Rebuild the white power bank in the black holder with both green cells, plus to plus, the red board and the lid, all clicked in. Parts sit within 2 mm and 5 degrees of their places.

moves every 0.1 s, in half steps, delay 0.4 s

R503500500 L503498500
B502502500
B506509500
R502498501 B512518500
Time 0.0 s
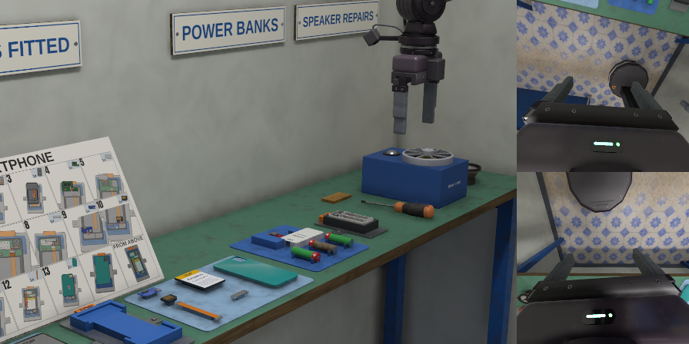C515 R649609676500600500443500418110e692489716 L571580615501600500557500582110e623495562

L497502498 B519527500
B525534500
B529541500
B532546500
B535550500
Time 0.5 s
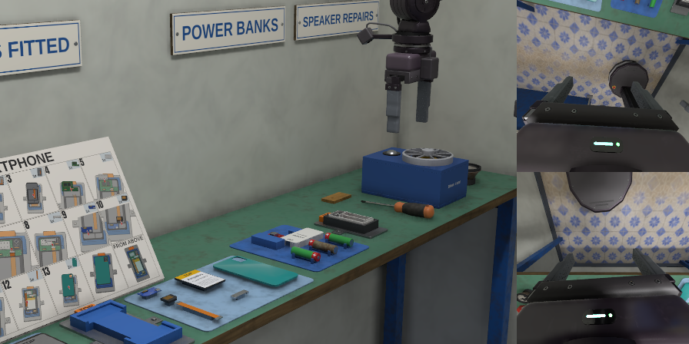C515 R644609675500600500443500418110e687489714 L566580614500600500557500582110e619495561

B537552500
B538553500
B537553500
B536551500
B534548500
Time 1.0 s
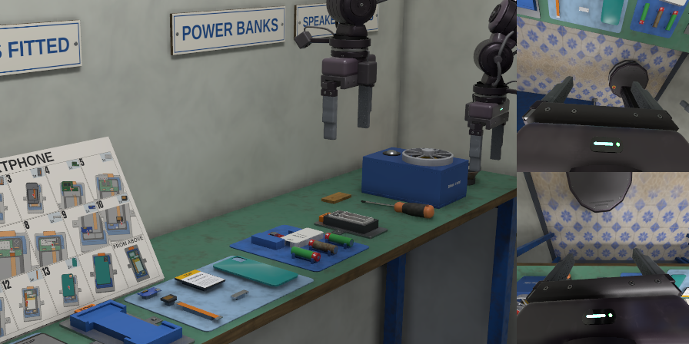C515 R615609664500600500443500418110e661489705 L537580603501600500557500582110e592495551

B530543500
B526537500
B521530500
B516523500
B510514500
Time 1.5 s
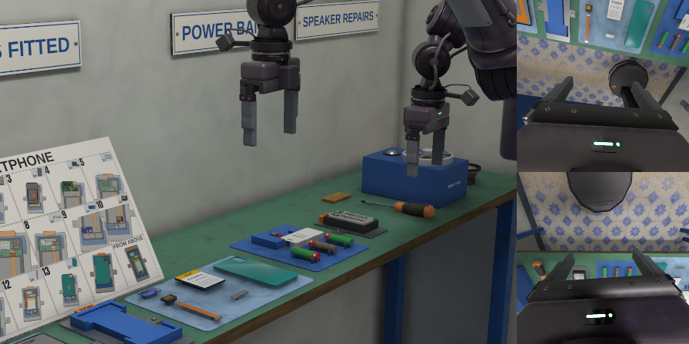C515 R582609652500600500443500418110e628489693 L504581591501600500557499582110e559495539

hold
hold
hold
hold
hold
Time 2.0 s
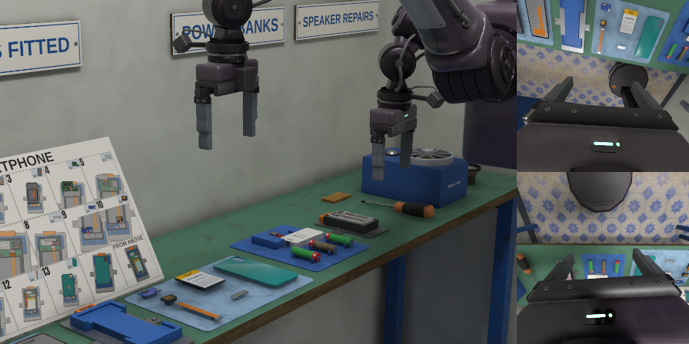C515 R567609647500600500443500418110e611488687 L488581586501600500557499582110e542495533

hold
hold
hold
hold
hold
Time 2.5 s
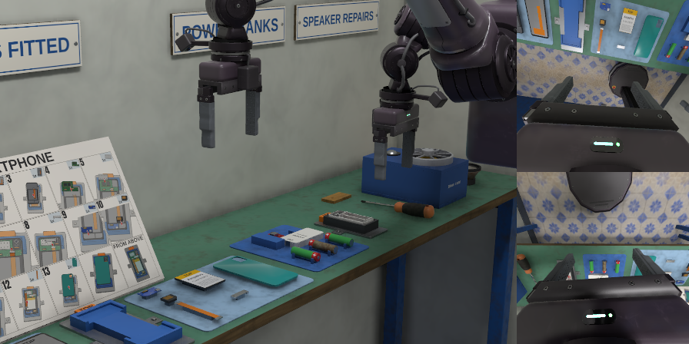C515 R568609647500600500442500418110e610489687 L490580586501600500557500582110e542495533

R492506504500514500468
R474516509500532500500
R448536517500560500500
R426554524500586500500
R419566528499600502500
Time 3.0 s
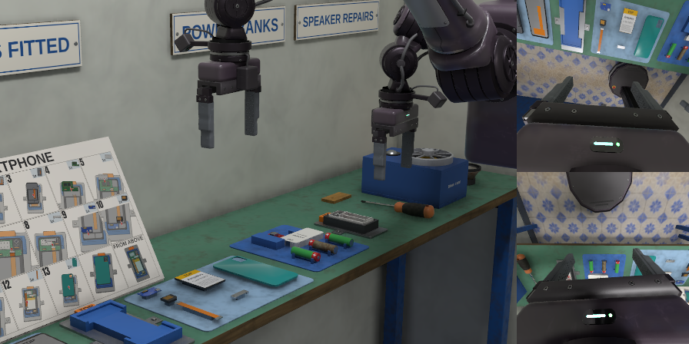C515 R568609647500600500441500419110e610489687 L490580586501600500558500582110e542495533

R416568528500604503500
R415570530502606501500
R417570529502604501500
R425568525500592503500
R436566521500578503500e465596504
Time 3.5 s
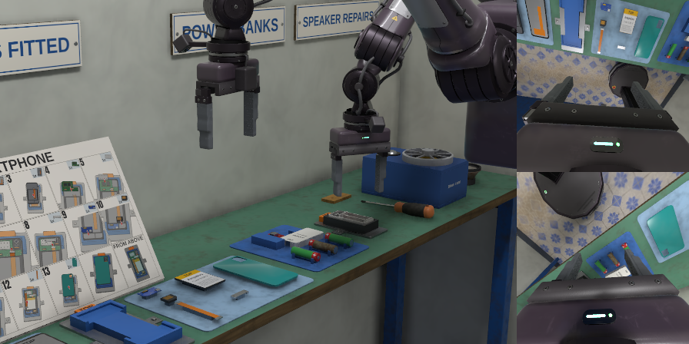C515 R550623653501600499402501478078e597501689 L489580586501600500557500582110e542495533

R460558515500552503500e474582501
R481546509500528503500e484560498
R494526505e492542501
R500510500500502500500e498522503
R503502500500500500500e497514498
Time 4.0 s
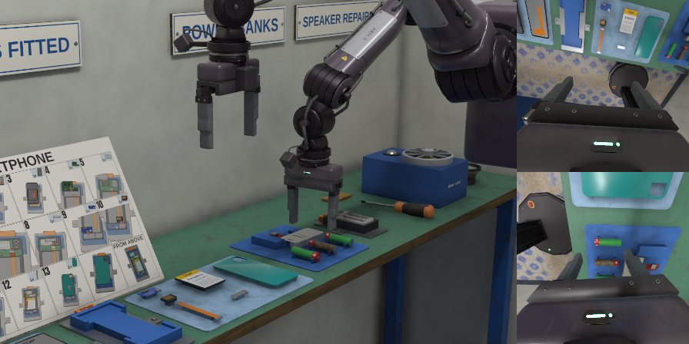C515 R529642659501600500420501559078e584527691 L489580586501600500557500582110e542495533

hold
hold
hold
hold
hold
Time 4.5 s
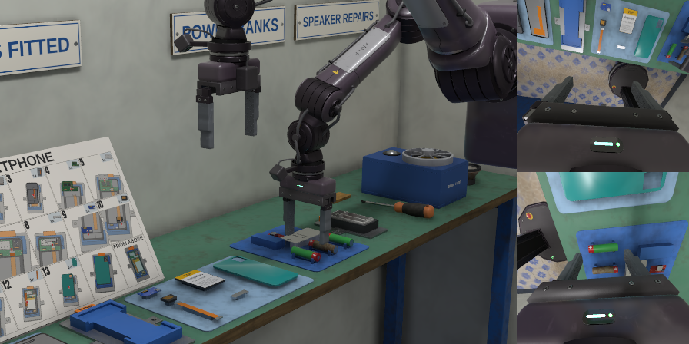C515 R527648660500600500425500566078e582536691 L489580586501600500557500582110e542495533

hold
R506498502
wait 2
R503498500
hold
R503500500
R503506500
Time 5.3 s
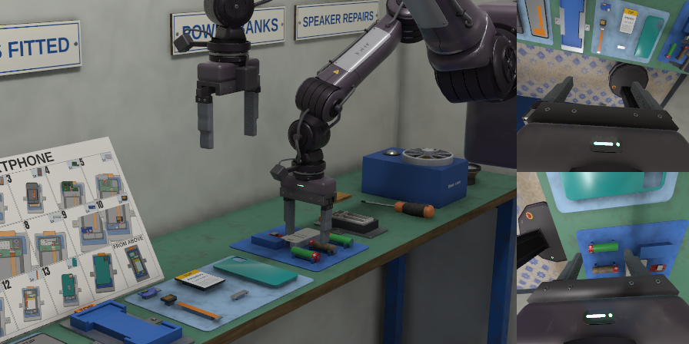C515 R528647660500600500425500566078e582536692 L489580586501600500557500582110e542495533

R503514500
R502522501500498500500
R500526500
R501522498e498530503
R503514500e499530504
R504506501
hold
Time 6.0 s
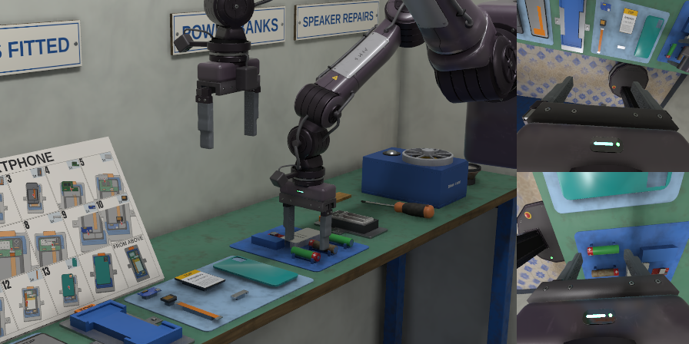C515 R527651660500600500424500565078e581538691 L489580586501600500557500582110e542495533

hold
R503500500499500502475
hold
R503498502500500500500
hold
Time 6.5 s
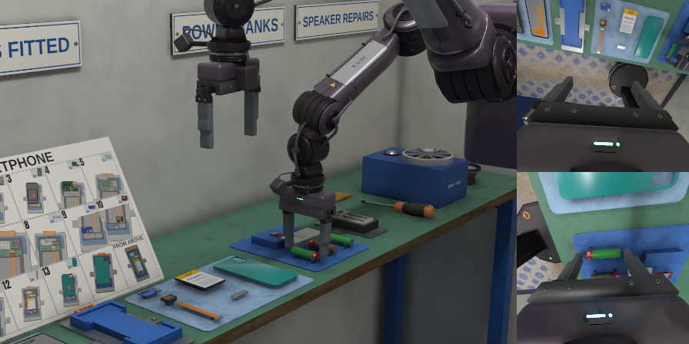C515 R527654660500600500424500565078e581543692 L489580586501600500557500582110e542495533

R503498500
hold
hold
hold
hold
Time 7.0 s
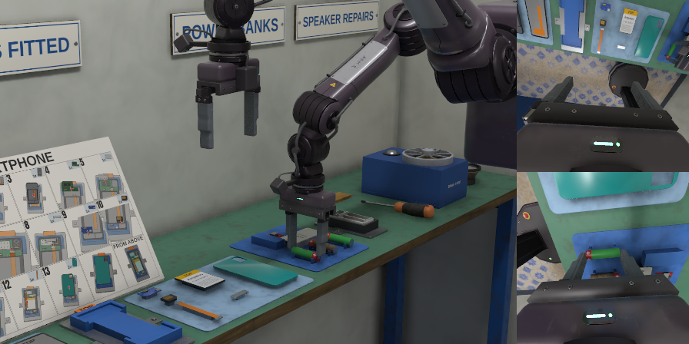C515 R527654660500600500424500565063e581543692 L489580586501600500557500582110e542495533

R503486500
R503470500
R503458502500502500500
R505452506500508500500
R511460515500522500500
R517472524502540501500
R528486540502564501500
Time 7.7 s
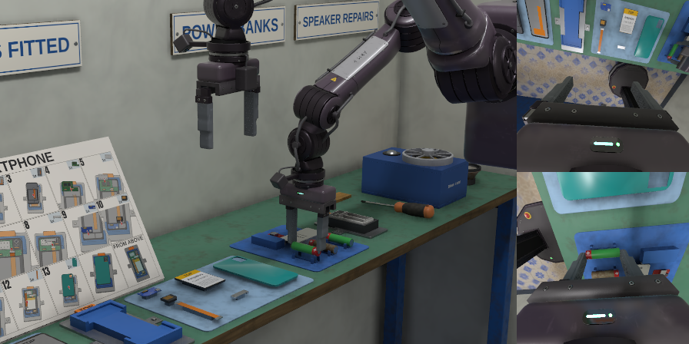C515 R527650660500600500424500565063e582541692 L489580586501600500557500582110e542495533

R534494552500584503500
R539500560500596503500
R543500563500602503500
R544498566499604504500e551518556
R542498565499606504500e551514549
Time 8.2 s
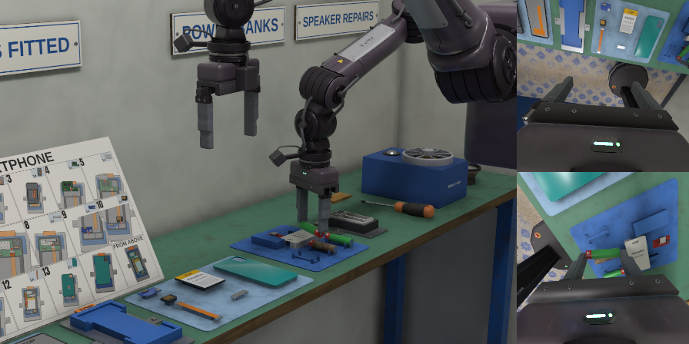C515 R532643667499600501455499590063e587537700 L489580586501600500557499582110e542495533

R542500562499606504500
R542500562499606504500
R542498565498604506500
R542498565497604505500
R543500563497606505500e559512530
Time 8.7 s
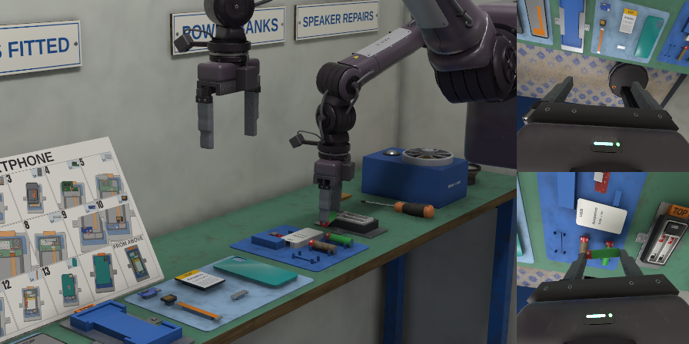C515 R542643685497600502550500587063e601542716 L489580586501600500557499582110e542495533

R540500561498604506500
R537500558498596506500
R534502552497586505500
R529502543497570505500
R521502532498552503500
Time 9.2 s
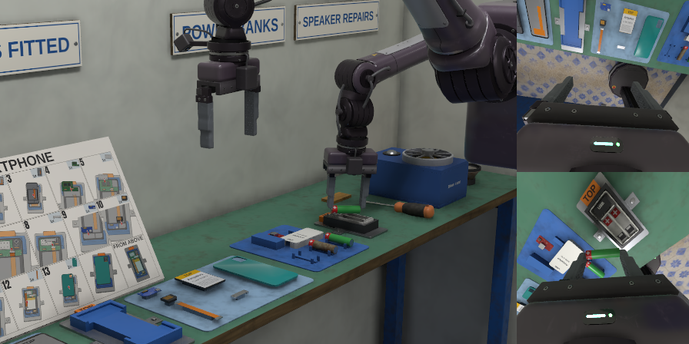C515 R553643702495600504600505504063e618547728 L489580586501600500557500582110e542495533

R515504520499534502500
R509504511500522503500
R505502503500510503500
hold
R503498500500500500500
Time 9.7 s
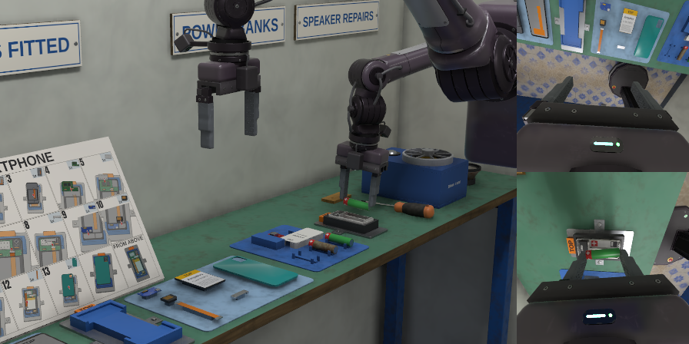C515 R561644714494600505580508441063e630550732 L490580586501600500557500582110e542495533

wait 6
R501500498
hold
hold
hold
R500506500
R498514499
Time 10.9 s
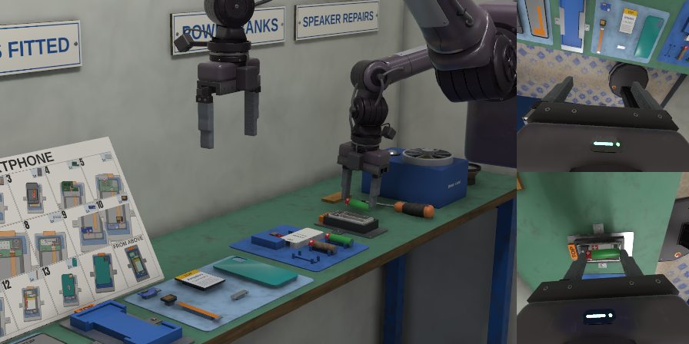C515 R561644715493600506576509436063e632551732 L489580586501600500557500582110e542495533

R498516499
R500512500
R503508500e496498499
R507506497
R508502496
R508502496498500499500
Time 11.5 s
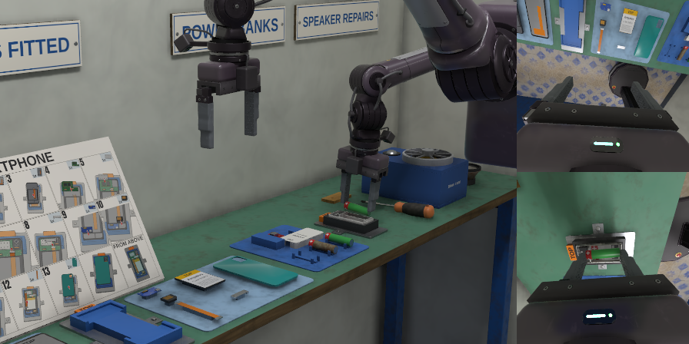C515 R560647715493600506576509435063e631553732 L489580586501600500557500582110e542495533

R505502496493500495500
R502504497493500493500
R501508498493500493500
R501512498493500493500
R503516500
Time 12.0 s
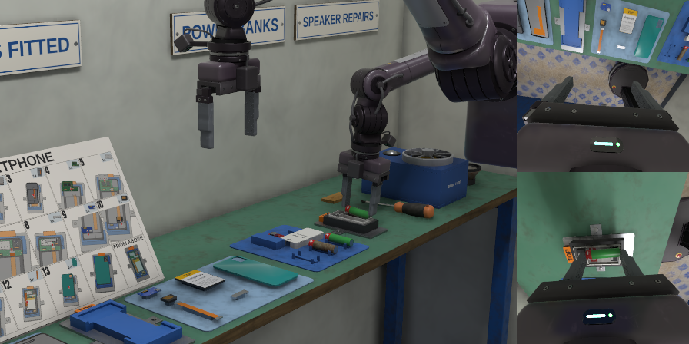C515 R561649714494600505576508435063e631553732 L489580586501600500557500582110e542495533

R503520500
R502524501
R502522501
hold
hold
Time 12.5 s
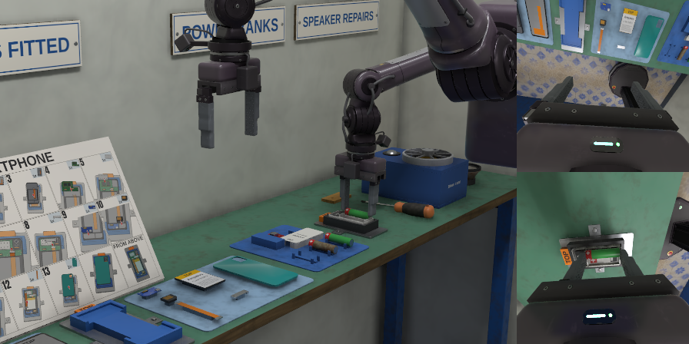C515 R561650715499600500576501435063e628553731 L490580586501600500558500582110e542495533

hold
R502510501500500500510
R502502501
R502500501
R503500500
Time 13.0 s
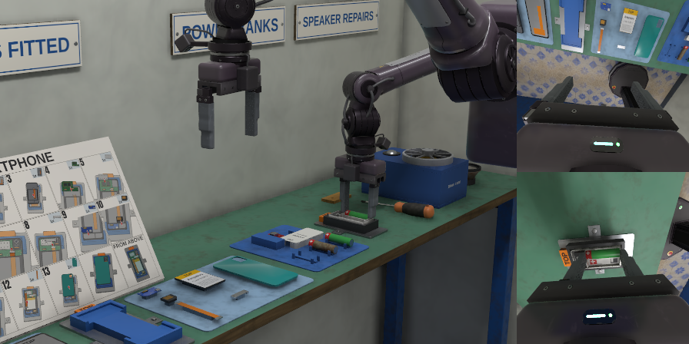C515 R561651715500600500576500435063e627554731 L490580586501600500557500582110e542495533

hold
hold
hold
hold
hold
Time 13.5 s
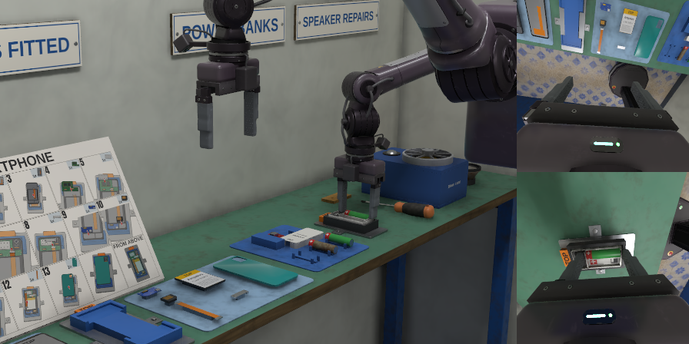C515 R561652715500600500576500435073e627554731 L489580586501600500557500582110e542495533

R503492500
R501484496
R494476481
R485476460500500500505
R470482429e447498482
R458490404e425488471
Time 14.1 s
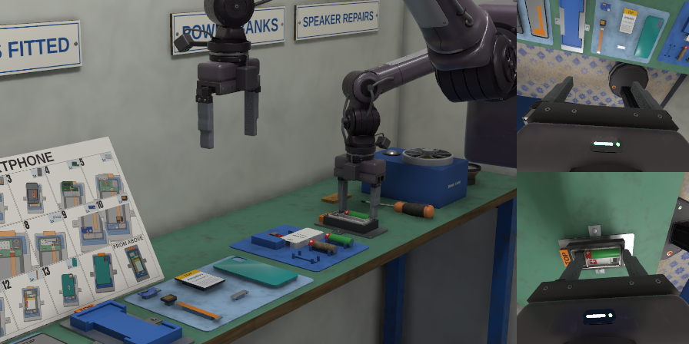C515 R561650715500600500576500435073e628554731 L489580586501600500557500582110e542495533

R455502394e415492461
R458510401e424508458
R469512426e444512465
R484512457
R496508482
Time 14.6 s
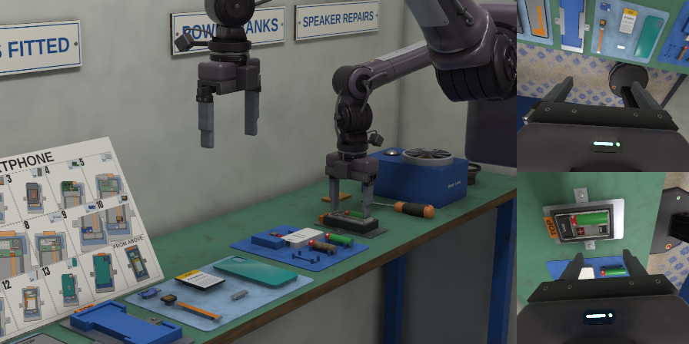C515 R553646697500600500576500435078e618551727 L489580586501600500557500582110e542495533

R501504496
hold
hold
hold
hold
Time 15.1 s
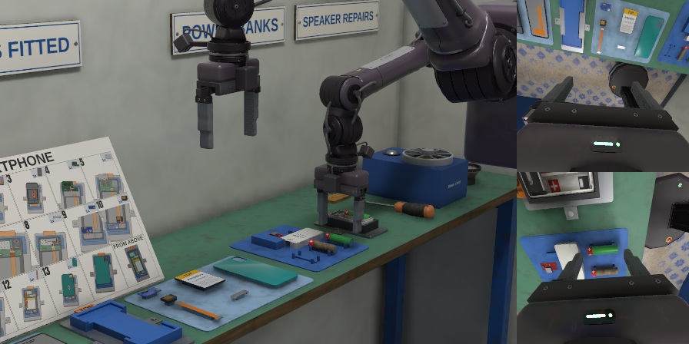C515 R547649683500600500576500435078e605553720 L489580586501600500557500582110e542495533

hold
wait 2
R503504500
R503512500
R503518500
R502518501
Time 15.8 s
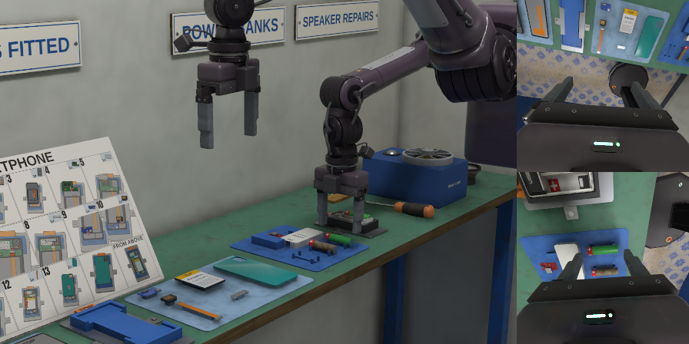C515 R547649683500600500576500435078e605554720 L489580586501600500557500582110e542495533

R502514501
R503510500
hold
R503500500
R503498500500500500475
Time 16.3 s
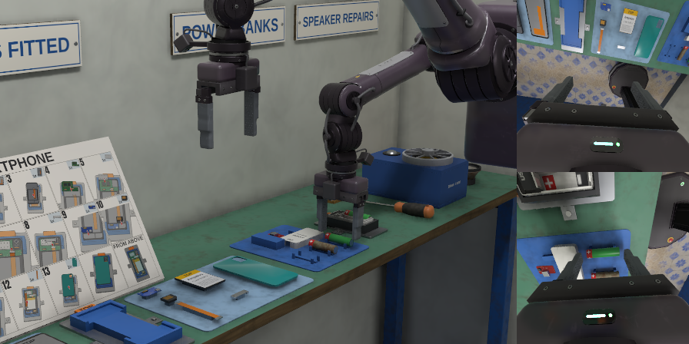C515 R547653683500600500576500435078e605555719 L489580586501600500557500582110e542495533

hold
hold
hold
hold
hold
hold
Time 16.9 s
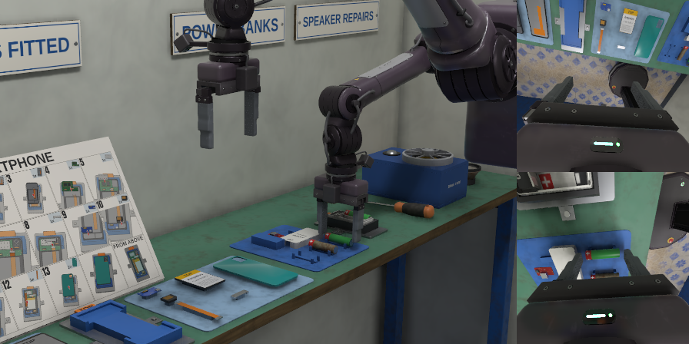C515 R547654683500600500576500435075e604556719 L489580586501600500557500582110e542495533

hold
R502486501
R503472502
R506458509
R511454523502500501500e515460513
R521462550502500504500e530452524
R531476574504500505500e550466533
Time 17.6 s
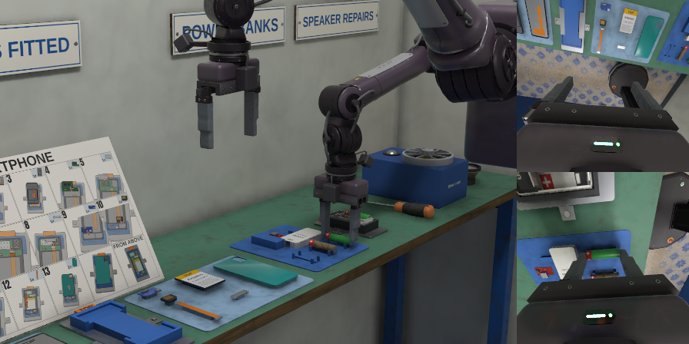C515 R547653683500600500576500435063e604556719 L489580586501600500557500582110e542495533

R535490584505500506500e560486533
R534498586505500506500e559494530
R530504575504500505500e549494521
R524504559505500503500e538496515
R516502533503500502500
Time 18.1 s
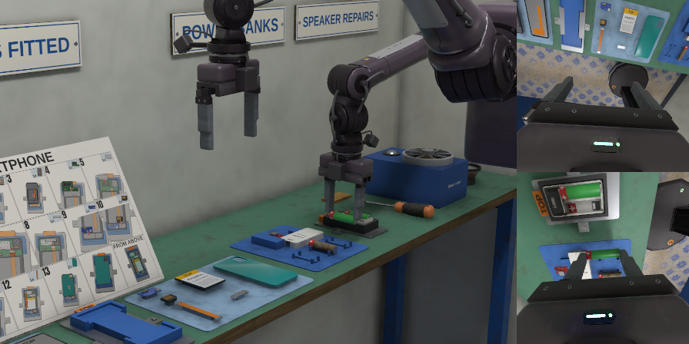C515 R551644693498600502576503435063e612547725 L489581586501600500557499582110e542495533

R506500512
R503500502
hold
hold
hold
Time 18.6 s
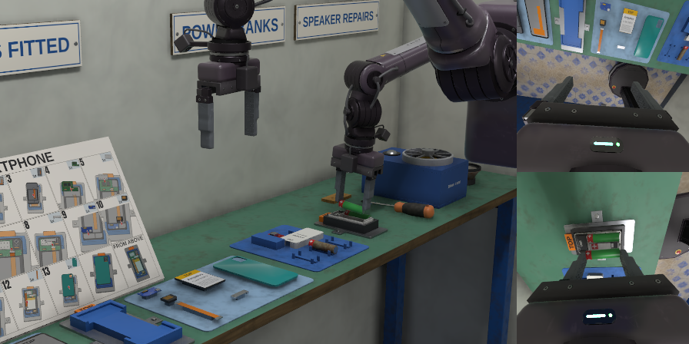C515 R557644711493600505576509436063e625545731 L489580586501600500557500582110e542495533

hold
R501504498
R500512500
R500516500
R503514500
R504510498
R504504498
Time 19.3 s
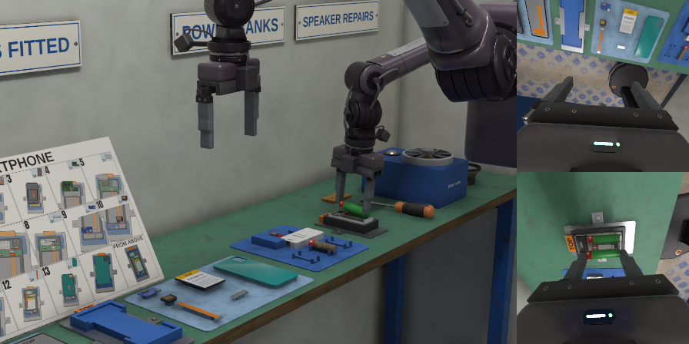C515 R557645711493600505576509436063e625546731 L489580586501600500557500582110e542495533

R507502497
R508502496498500499500
R505502496496500495500
R504502498493500493500
R501506498493500493500
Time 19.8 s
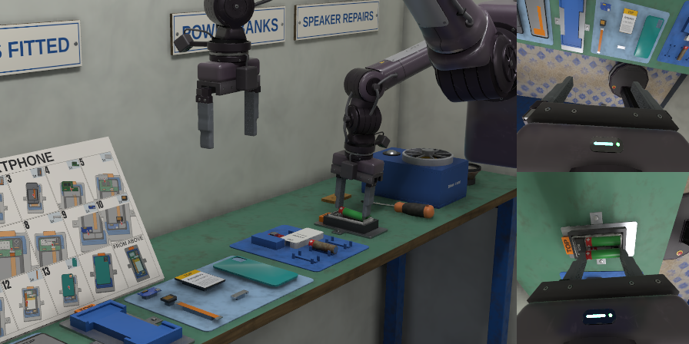C515 R557649711493600505576509436063e625547730 L489580586501600500557500582110e542495533

R502512501495500494500
R503514500
R502518501498500499500
R502518501
R502516501
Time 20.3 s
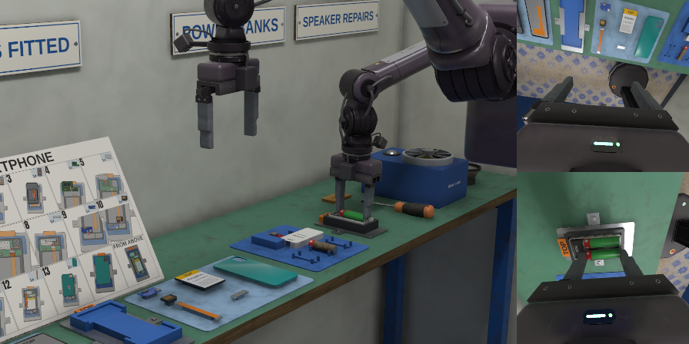C515 R558650711499600501576502435063e623548730 L489580586501600500557500582110e542495533

hold
hold
hold
R502508501500500500510
R502502501
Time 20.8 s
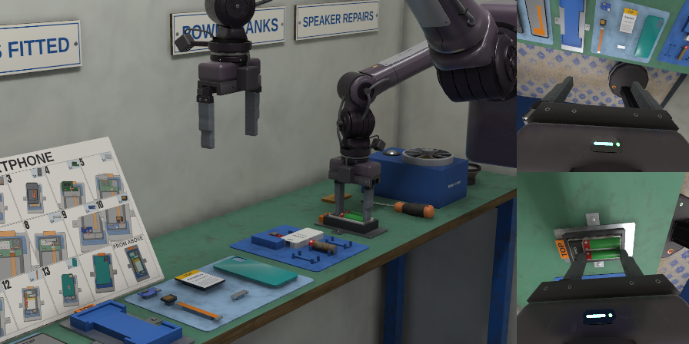C515 R558651711500600500576500435063e621549729 L490580586501600500557500582110e542495533

R502500501
hold
hold
hold
hold
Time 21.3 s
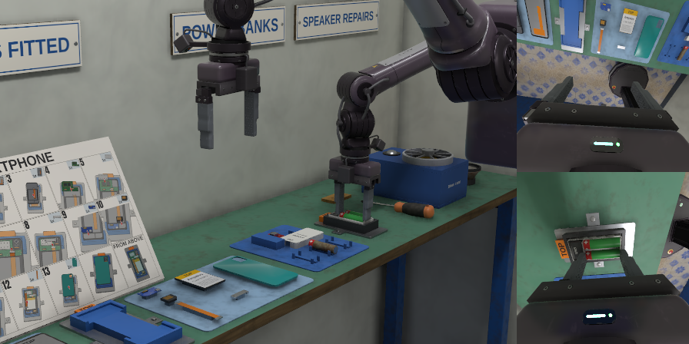C515 R557651711500600500576500435063e621549729 L489580586501600500557500582110e542495533

hold
hold
R502490501
R500482500
R493476495500492500500
R480476490500476500460
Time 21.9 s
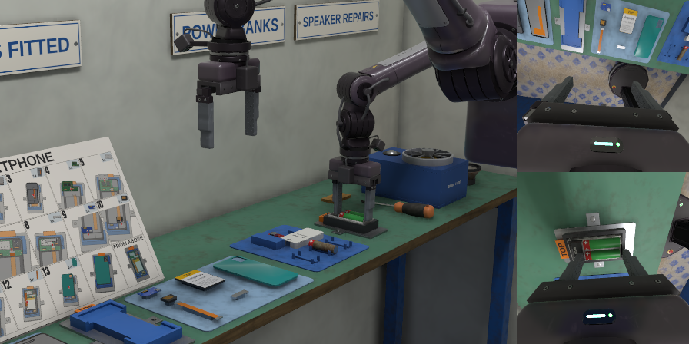C515 R558651711500600500576500435073e621549729 L489580586501600500557500582110e542495533

R448480483500448500460e444482475
R420486475500422500460e415476457
R404492468500408500460
R402496469500404500469
R402500469500402503500
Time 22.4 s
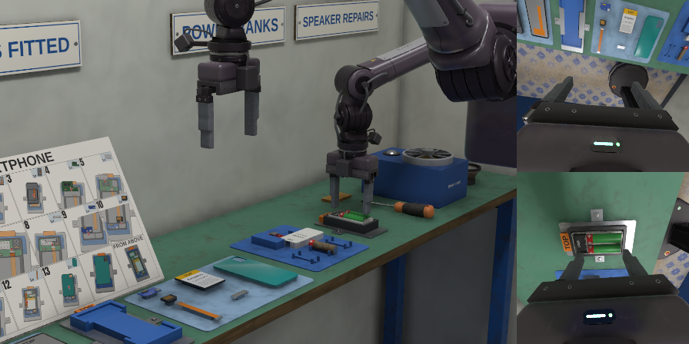C515 R555647710500600500581500442073e620547729 L490580586501600500557500582110e542495533

R406502470500404503500
R414508473500412503500
R427512478500424500500
R453512486500450500500
R477510491500474503500
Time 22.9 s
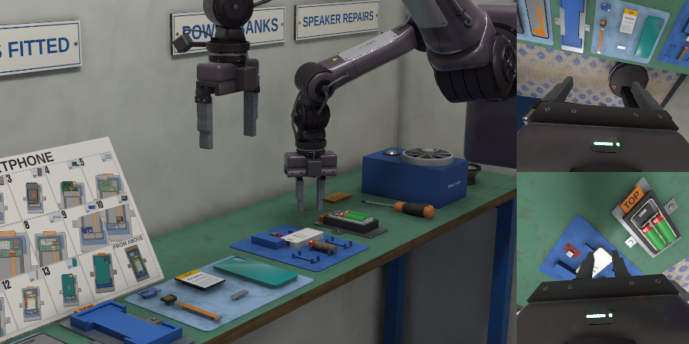C515 R529646702500600500597500522027e596543712 L489580586501600500557500582110e542495533

R496506499500490503500e490522486
R503504502
hold
hold
hold
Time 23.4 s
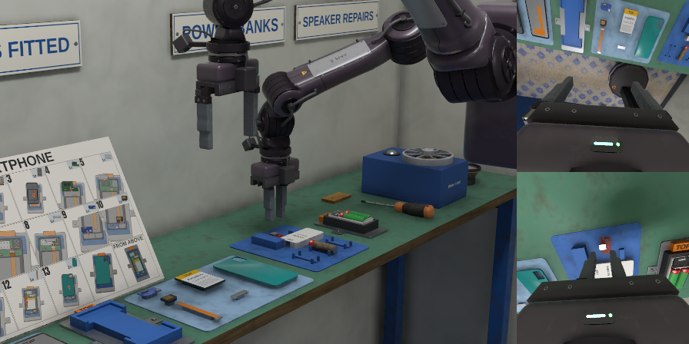C515 R512649696500600500569500573025e582547693 L489580586501600500557499582110e542495533

hold
hold
hold
hold
hold
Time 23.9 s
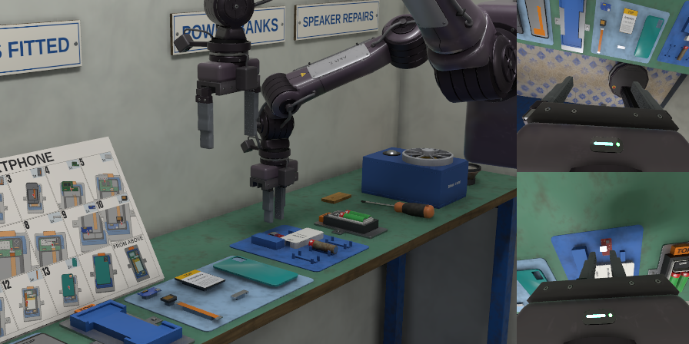C515 R512649697500600500568500573025e582549693 L489580586501600500557500582110e542495533

R507498500
hold
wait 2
R507508500
R507520500500498500500
R507530500
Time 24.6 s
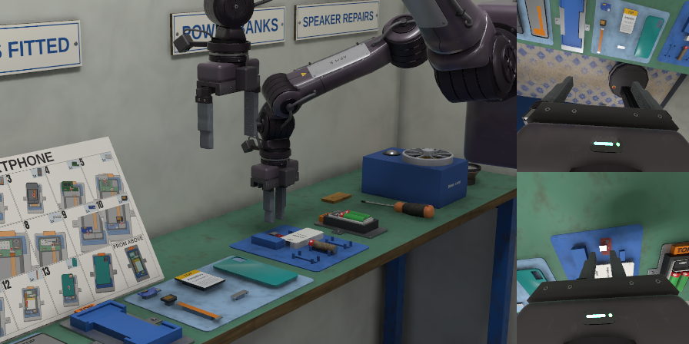C515 R512649697500600500568500573025e582549693 L489580586501600500557500582110e542495533

R506532499
R504526501
R504518501
hold
R506502499
